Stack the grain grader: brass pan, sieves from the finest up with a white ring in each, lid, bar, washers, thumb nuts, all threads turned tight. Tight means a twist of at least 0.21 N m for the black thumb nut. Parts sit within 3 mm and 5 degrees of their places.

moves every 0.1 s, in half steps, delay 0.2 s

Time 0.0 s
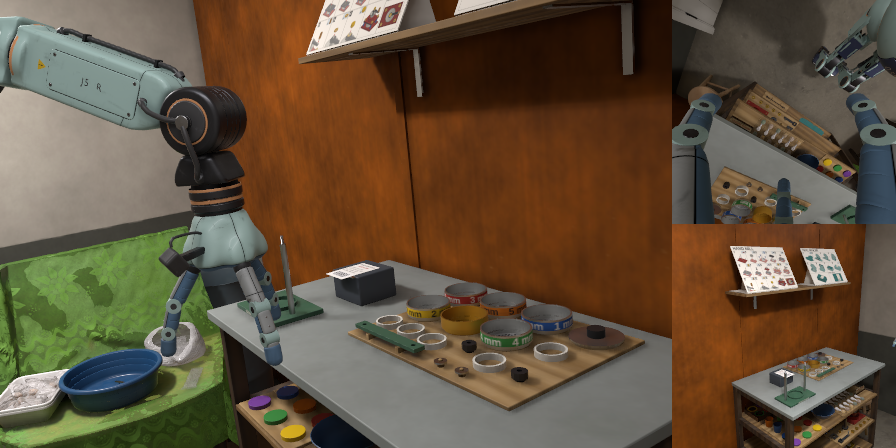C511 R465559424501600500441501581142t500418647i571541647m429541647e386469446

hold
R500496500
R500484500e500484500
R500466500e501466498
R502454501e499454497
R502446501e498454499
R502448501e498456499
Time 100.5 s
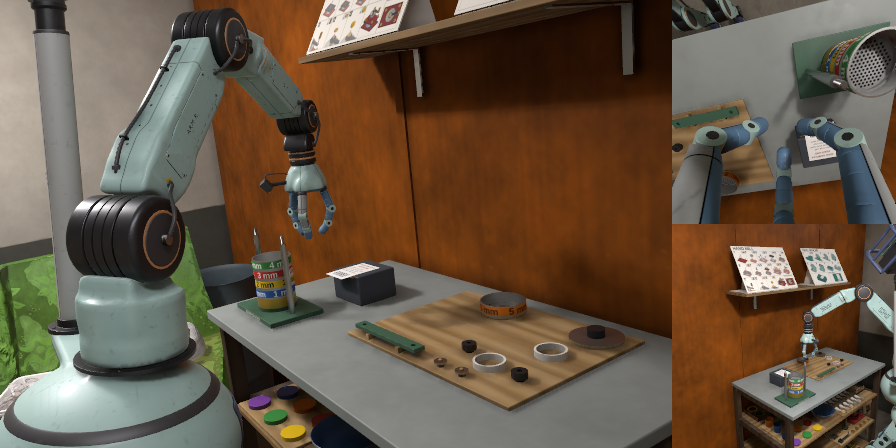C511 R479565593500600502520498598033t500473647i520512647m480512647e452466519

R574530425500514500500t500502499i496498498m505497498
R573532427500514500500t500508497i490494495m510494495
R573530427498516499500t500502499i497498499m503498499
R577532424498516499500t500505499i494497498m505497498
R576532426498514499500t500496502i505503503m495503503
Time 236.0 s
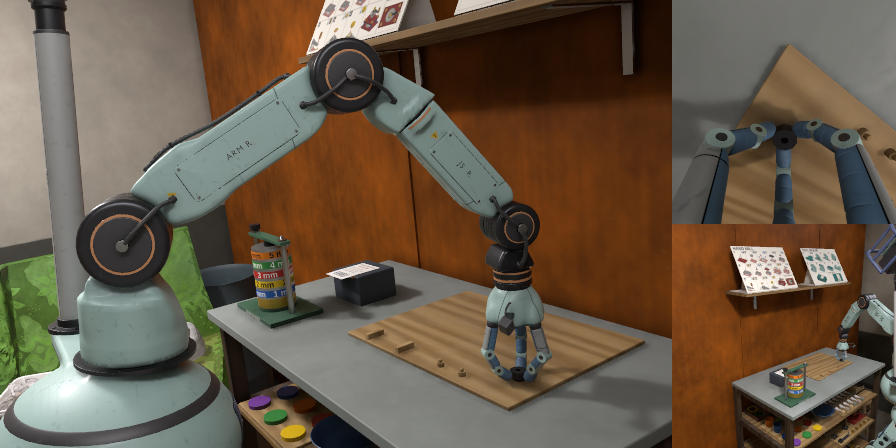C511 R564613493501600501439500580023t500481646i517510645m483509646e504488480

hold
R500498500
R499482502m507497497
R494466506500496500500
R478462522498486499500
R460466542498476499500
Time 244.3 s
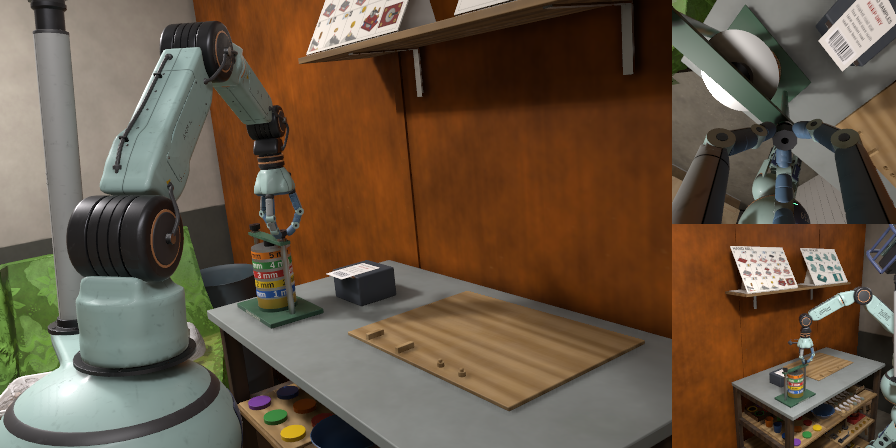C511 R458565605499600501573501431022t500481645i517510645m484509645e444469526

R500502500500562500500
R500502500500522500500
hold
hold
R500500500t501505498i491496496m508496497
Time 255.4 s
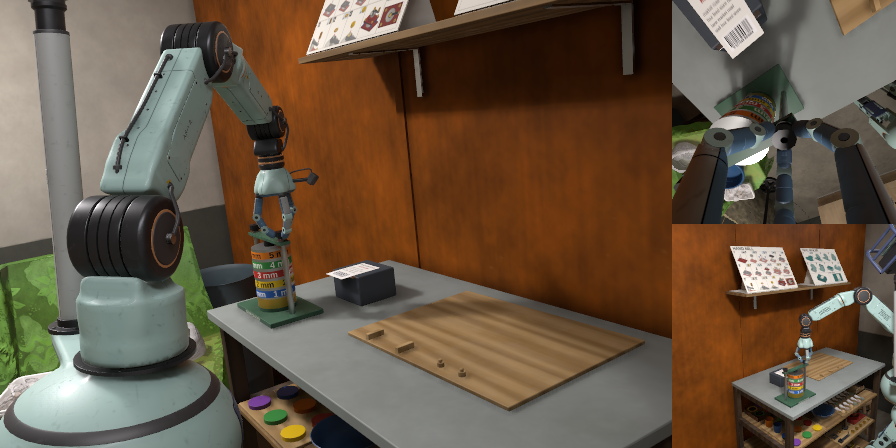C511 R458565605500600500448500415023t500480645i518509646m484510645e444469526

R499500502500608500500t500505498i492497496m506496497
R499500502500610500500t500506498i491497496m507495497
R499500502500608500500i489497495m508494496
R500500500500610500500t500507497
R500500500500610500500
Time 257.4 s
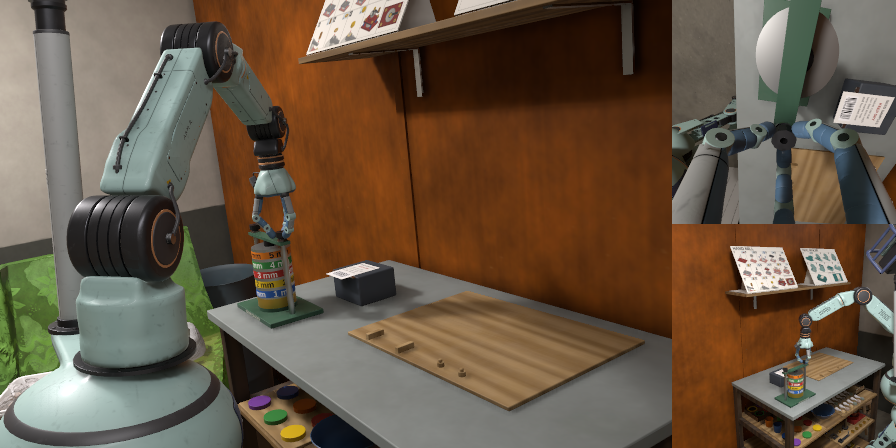C511 R458565605500600501600500505022t500481645i517509645m484510645e444469526

R498500499500610500500
R500500500500608500500
R500500500500608500500
R498500499500608500500
R498500499500602500500
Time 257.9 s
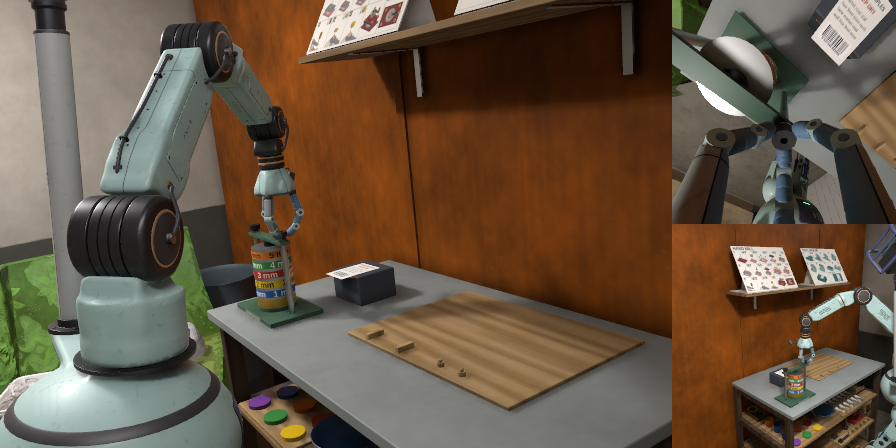C511 R459566605500600501565500424022t500481645i517509645m484510645e444469526

R498500499500564500500
Ri489498496m509493495
hold
hold
Rt500503499i494499498m504497498
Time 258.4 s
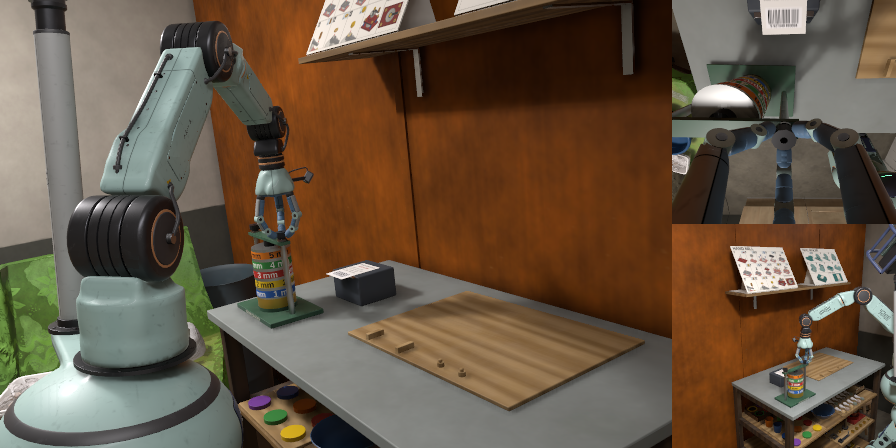C511 R459566605500600501502501400022t500481645i517509645m484509645e444469526

R497498501500496500500t500499500i500499500m501500500
R497498501500476500500t500498500i502501500m498501500
R498498499500448500500t500497500i502501500m497501500
R500498500500420500500m498501500
R500500500500402500500
R500500500500394500500
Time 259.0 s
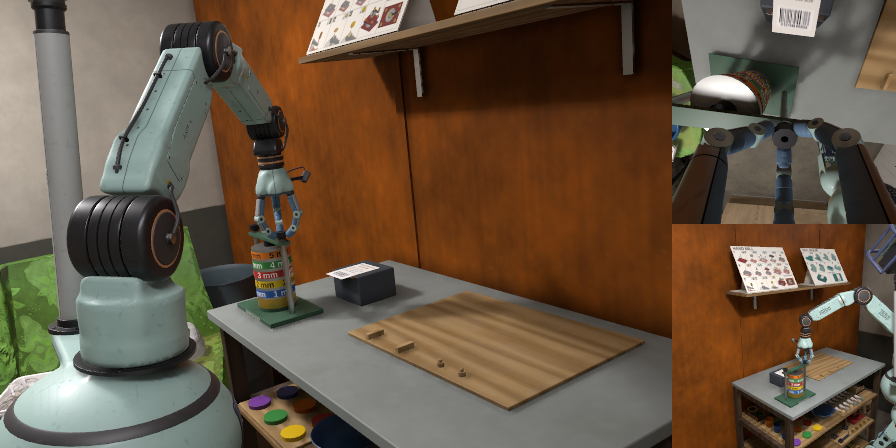C511 R458565605500600501521501402027t500479646i519510646m482510645e444469526

R500500500500392500500
R500500500500392500500
R500500500500392500500t500499500i501501500m498501500
R500500500500390500500t500498500m498501500
R500500500500392500500m498501500
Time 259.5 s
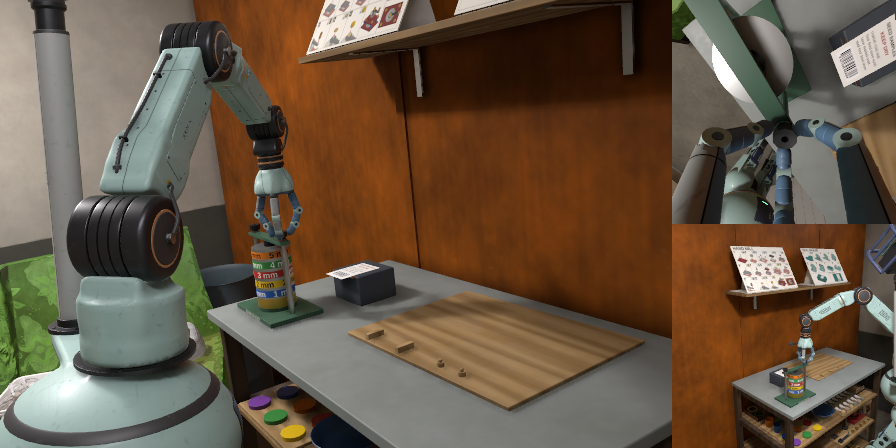C511 R458565605500600501592500461029t500477646i520511646m481511645e444469526

R500500500500392500500t500498501i501501501m498501501
R500500500500390500500i501501501
R500500500499394502500
R500500500499394502500i501501500
R502500501500392500500
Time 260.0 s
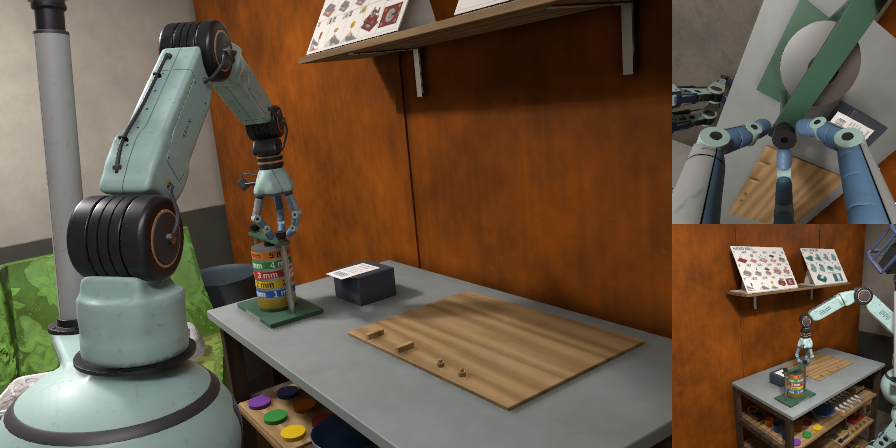C511 R458565605500600501581499559034t500475646i521512647m479512646e444469525

R502500501500392500500
R500500500500392500500
R500500500500390500500
R500500500500394500500
R500500500500392500500
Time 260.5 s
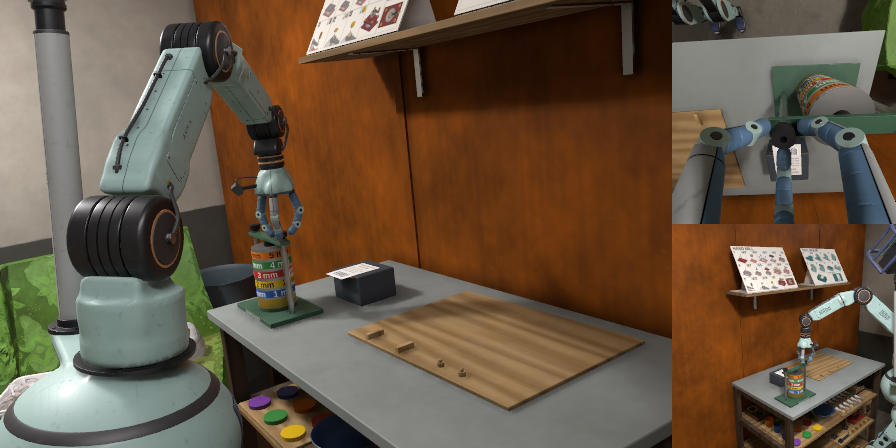C511 R458565605500600501493499600035t500475647i522513647m478512646e444469526

R500500500500392500500
R500500500500392500500
R500500500500392500500
R500500500500392500500
R500500500500392500500
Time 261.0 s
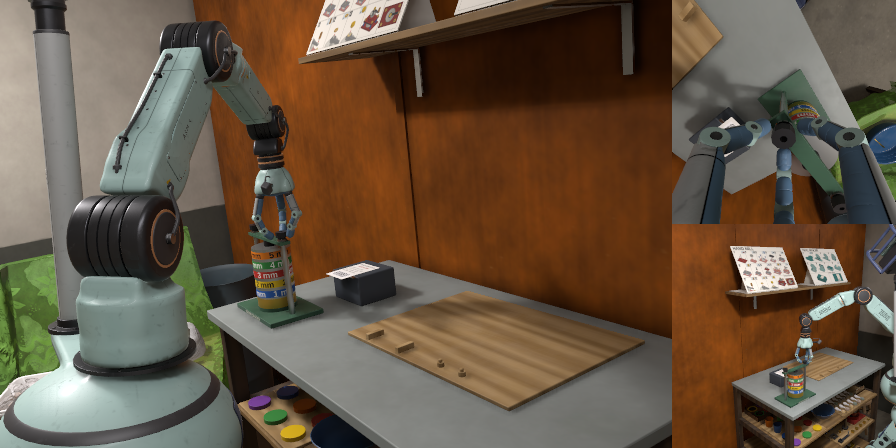C511 R458565605500600501412499548035t500475647i522513647m478512646e444469526

R500500500500392500500
R500500500500390500500
R500500500500390500500t500501500i499499500
R500500500500392500500t500504499i495497498m504498499
R498500499500400500500t500505500i496497500m503498500
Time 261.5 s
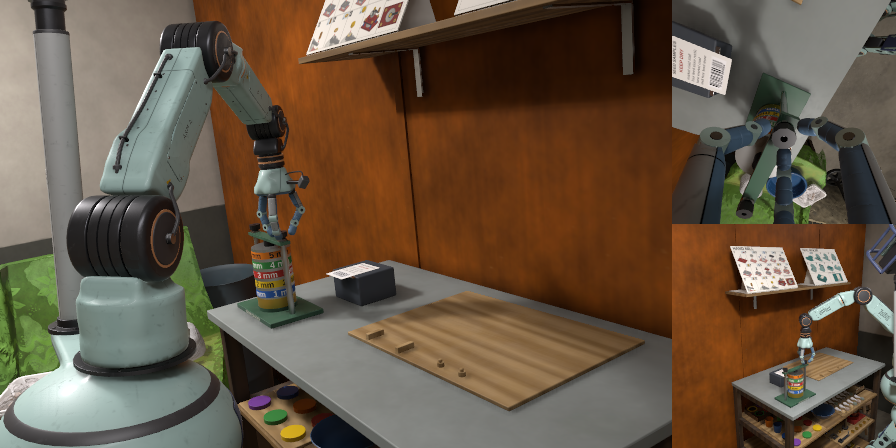C511 R458565605500600501408500460035t500475647i522513647m478512646e444469526

R498502499502438501500t500505500i496498500m508495500
R500504500502482501500t500504501i497498501m503498501
R502502501500520500500t500505500i496498500m504498500
R500502500500550500500t500502499i498499499m502499499
R500502500500578500500t500505497i494496496m507496496
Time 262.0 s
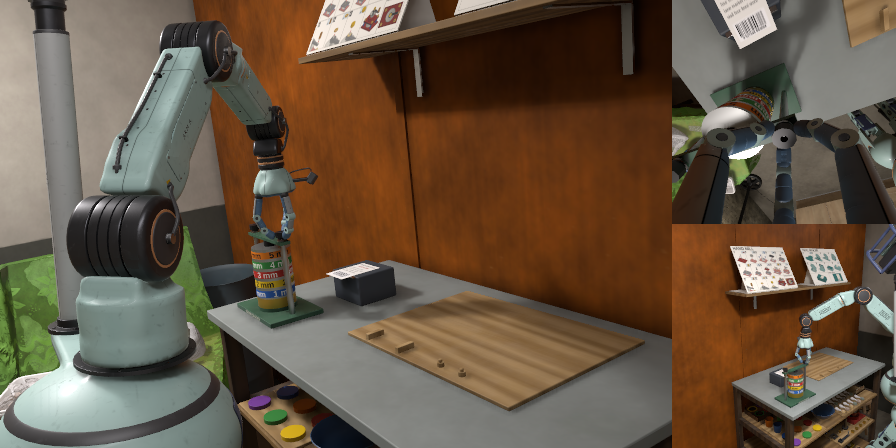C511 R458565605500600501463501407025t500480647i518510647m483510647e444469526

R500502500500598500500t500507496i490495495m510494495
R500500500500608500500t500508496i489495495m510494495
R501500498500608500500t500509496i488495495m510493495
R501500498500608500500m511493494
R498500499500608500500
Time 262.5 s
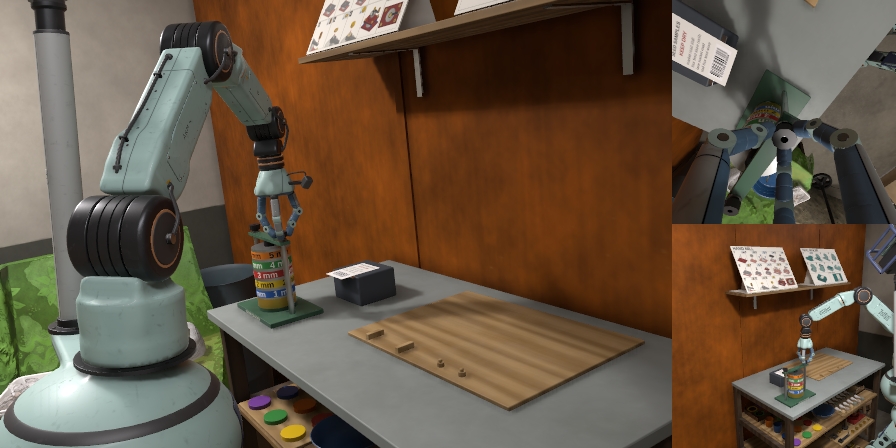C511 R458566605500600501410500457022t500481646i517509646m484509646e444469526

R498500499499608502500
R498500499499608502500
R498500499500608500500
R498500499500610500500
R498500499500608500500
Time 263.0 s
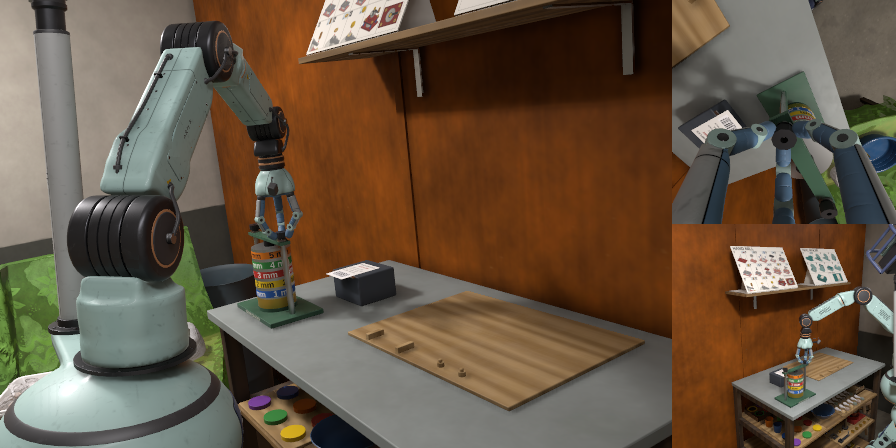C511 R459566605500600501415499553022t500481646i516510646m484508646e444469526

R498500499499610502500
R498500499499608502500
R497500501500608500500
R497500501500608500500
R497500501500610500500
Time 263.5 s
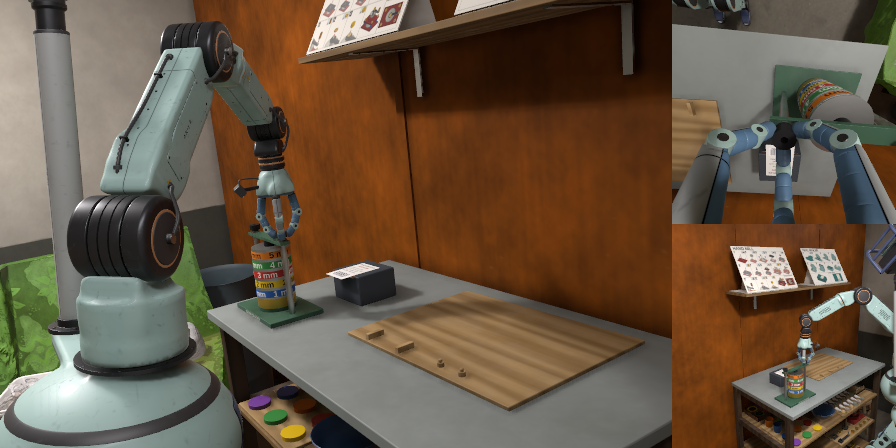C511 R459566605500600501501499600022t500481646i516510646m484508646e444469526

R497500501500608500500
R497500501500610500500i489493494m512495494
R497500501500610500500
R499500502500608500500
R499500502500608500500
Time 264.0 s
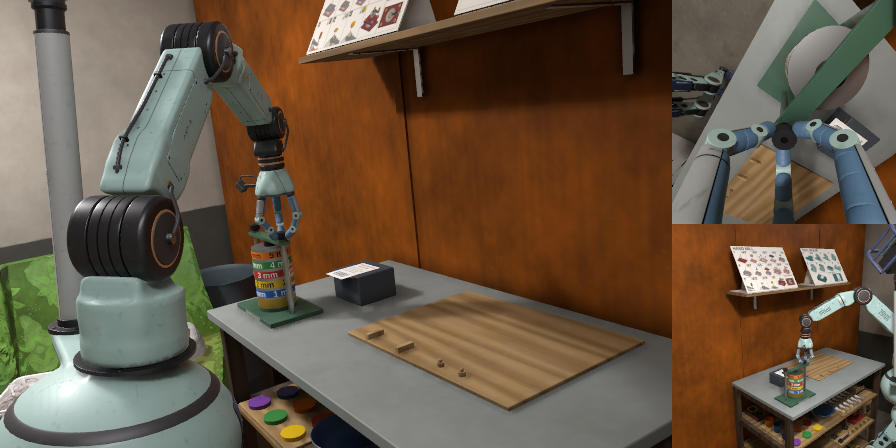C511 R459566604500600501579499561022t500481646i516510646m484509646e444469526

R499500502500606500500
R499500502500610500500
R499500502501610498500
R499500502501608498500
R499500502500608500500
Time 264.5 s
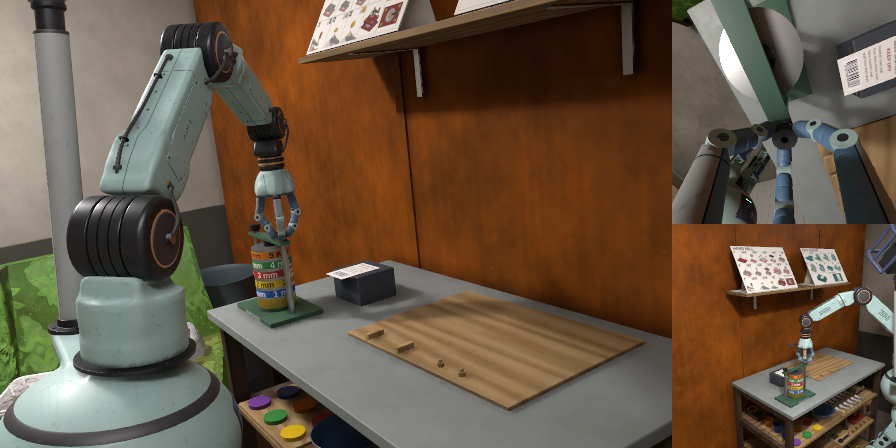C511 R458566604500600500590500456022t500481646i517509646m484509646e444469526

R501500503500610500500
R502500501500600500500
R500500500500564500500
R500500500500524500500
Rt500507497i489496495m509494495
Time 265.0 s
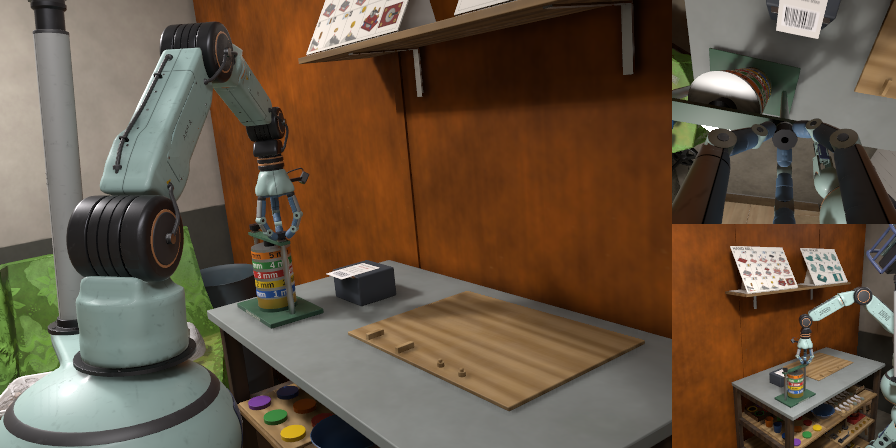C511 R458566605500600501520501402022t500482646i517509646m485510646e444469526

Rt500505498i491497497m507495497
Rt500504499i493497498m505496498
R502498501t500501499i498499499m502499499
R500496500500496500500t500499500i501500500m500501500
R500498500500476500500t500497500i503501500m498502500
